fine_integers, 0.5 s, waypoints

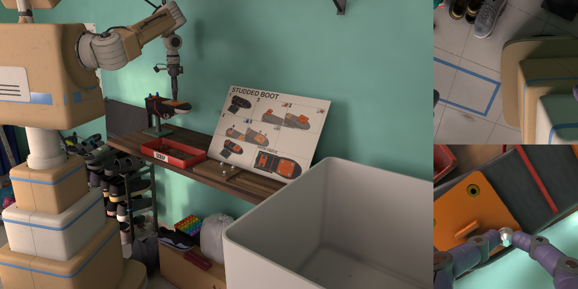R 485 -298 940, 0 0 -100, 88 47 0, 8, tips 0 -12 145, 0 12 146. L 272 218 727, 0 0 -100, 0 -100 0, 126, tips 0 75 146, 0 -74 147. Base. Camera -911 -860 1269, 91 24 -35, 26 -97 0
48542,-29811,93966,-16218,-26872,31,758,0,-1215,14537,0,1203,14601,27201,21834,72658,-31407,1,32,12610,0,7457,14601,0,-7405,14655,0,0,0

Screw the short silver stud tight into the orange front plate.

48586,-29774,94070,-18989,-24972,33,0,0,-735,14298,0,311,14257,27248,21815,72646,-31414,-4,10,12610,0,7457,14601,0,-7405,14655,44,51,8
